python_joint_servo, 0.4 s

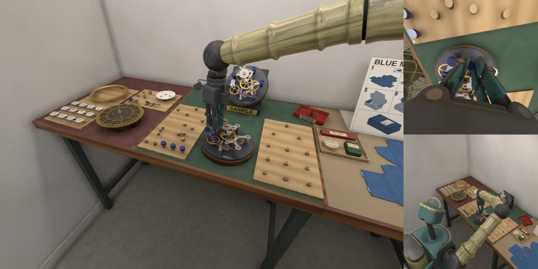R joints 131 16 57 98 -51 -70 11, 699 63 80, 0 -1 -100, 80 -60 0, 16. Torso joints 460. Base. Camera 135 14 453, 78 14 -61, 17 -99 0
arm.servo_j([2.281, 0.272, 0.999, 1.707, -0.897, -1.225, 0.185])
arm.gripper.move(0.016)
torso.move(0.460)
base.move(0.000, 0.000, 0.000)

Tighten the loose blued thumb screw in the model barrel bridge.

arm.servo_j([2.297, 0.262, 0.976, 1.707, -0.875, -1.209, 0.321])
arm.gripper.move(0.000)
